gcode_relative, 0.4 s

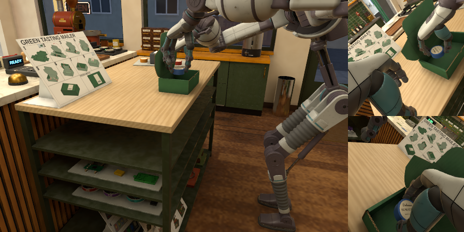R 616 250 969, 1 1 -100, 90 44 1, 50, tips 21 21 153, 30 92 155, 6 92 155. L 557 459 1049, 0 0 -100, -90 44 0, 64, tips 21 -15 153, 30 -100 154, 5 -100 154. Base. Camera 288 1448 1240, 26 -89 -39, -96 -29 1

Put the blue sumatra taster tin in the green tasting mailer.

T1 G91 G1 X-0.4 Y-1.2 Z-59.5 A0.0 B0.0 C0.0 S35.4
T2 G91 G1 X-0.1 Y0.3 Z-0.6 A0.0 B0.0 C0.0 S64.2
